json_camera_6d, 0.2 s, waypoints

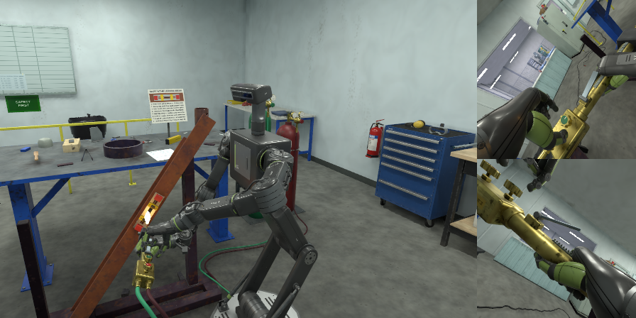R -425 412 1278, -70 67 -24, -52 -71 -48, 0, tips 76 59 100, 20 34 82, 6 28 75, -8 25 73, -19 26 74. L -313 331 1114, -36 93 5, 93 36 -8, 25, tips 16 -19 124, 15 -75 125, 6 -43 74, -10 -41 66, -21 -39 59. Base. Camera 1606, 1 -96 -29
{"right": {"position": [-0.425, 0.412, 1.278], "rotation": [0.491, 0.215, -0.844, -0.517, -0.709, -0.480], "gripper": 0.000, "thumb": [0.076, 0.059, 0.100], "index": [0.020, 0.034, 0.082], "middle": [0.006, 0.028, 0.075], "ring": [-0.008, 0.025, 0.073], "little": [-0.019, 0.026, 0.074]}, "left": {"position": [-0.313, 0.331, 1.114], "rotation": [0.091, -0.017, 0.996, 0.929, 0.362, -0.079], "gripper": 0.025, "thumb": [0.016, -0.019, 0.124], "index": [0.015, -0.075, 0.125], "middle": [0.006, -0.043, 0.074], "ring": [-0.010, -0.041, 0.066], "little": [-0.021, -0.039, 0.059]}, "base": [0.000, 0.000, 0.000]}

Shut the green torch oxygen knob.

{"right": {"position": [-0.424, 0.408, 1.277], "rotation": [0.487, 0.175, -0.856, -0.545, -0.705, -0.454], "gripper": 0.000, "thumb": [0.068, 0.079, 0.089], "index": [0.020, 0.031, 0.080], "middle": [0.006, 0.029, 0.071], "ring": [-0.008, 0.025, 0.070], "little": [-0.016, 0.025, 0.068]}, "left": {"position": [-0.304, 0.321, 1.103], "rotation": [-0.042, -0.074, 0.996, 0.934, 0.352, 0.066], "gripper": 0.024, "thumb": [0.016, -0.019, 0.124], "index": [0.016, -0.075, 0.125], "middle": [0.006, -0.043, 0.074], "ring": [-0.010, -0.041, 0.066], "little": [-0.021, -0.039, 0.059]}, "base": [0.000, 0.000, 0.000]}
